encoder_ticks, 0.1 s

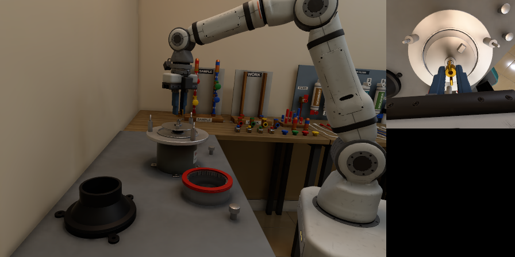R joints 2 19 90 0 71 28, 588 -14 1022, 0 0 -100, -49 -87 0, 18. Torso joints 393. Camera 268 748 1175, 32 -91 -25, -94 -34 6
2066,2264,3072,2048,2856,2363,18,393

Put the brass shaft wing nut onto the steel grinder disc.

2066,2266,3079,2048,2847,2363,0,393
